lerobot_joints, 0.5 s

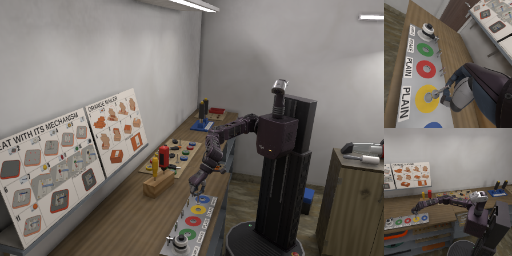R joints 86 3 -86 53 53 -70 60, 666 40 93, 0 0 -100, 100 -7 0, 0, tips 15 29 90, 16 44 92, 5 37 54, -8 36 48, -18 35 44. Torso joints 557. Base. Camera 1469 925 817, -61 -72 -32, -77 64 4
{"j1.pos": 86.4, "j2.pos": 2.7, "j3.pos": -86.1, "j4.pos": 53.2, "j5.pos": 53.5, "j6.pos": -70.5, "j7.pos": 59.7, "grip.pos": 0, "thumb_x.pos": 14.5, "thumb_y.pos": 28.6, "thumb_z.pos": 90.5, "index_x.pos": 15.8, "index_y.pos": 44.3, "index_z.pos": 91.7, "middle_x.pos": 5.2, "middle_y.pos": 37.4, "middle_z.pos": 54.4, "ring_x.pos": -8.1, "ring_y.pos": 35.7, "ring_z.pos": 48.3, "little_x.pos": -18.1, "little_y.pos": 34.6, "little_z.pos": 44.2, "t1.pos": 557.4, "forward.pos": 0.0, "left.pos": 0.0, "turn_left.pos": 0.0}

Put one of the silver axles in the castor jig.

{"j1.pos": 85.9, "j2.pos": 2.8, "j3.pos": -86.2, "j4.pos": 53.5, "j5.pos": 52.9, "j6.pos": -70.0, "j7.pos": 60.2, "grip.pos": 0, "thumb_x.pos": 15.3, "thumb_y.pos": 32.2, "thumb_z.pos": 89.5, "index_x.pos": 16.8, "index_y.pos": 39.9, "index_z.pos": 89.4, "middle_x.pos": 5.2, "middle_y.pos": 37.4, "middle_z.pos": 54.9, "ring_x.pos": -8.2, "ring_y.pos": 35.3, "ring_z.pos": 48.5, "little_x.pos": -17.5, "little_y.pos": 33.8, "little_z.pos": 44.8, "t1.pos": 557.4, "forward.pos": 0.1, "left.pos": -0.1, "turn_left.pos": 0.0}
